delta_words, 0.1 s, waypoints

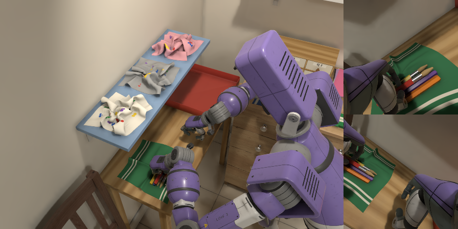R 49 1113 887, 0 100 0, -89 0 46, 14, tips 18 26 107, 17 68 108, 7 43 74, -10 41 66. L -90 1155 734, 0 100 0, 90 0 -43, 2, tips 18 -34 106, 19 -58 108, 6 -44 64, -10 -43 57. Base. Camera 1168, -3 73 68, 100 4 0

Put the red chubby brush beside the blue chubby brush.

R right 0 open 1t500500500i500500500m500501499r500500499 L right 0 close 2t500498499i500503499m500500500r500500500 B500500500
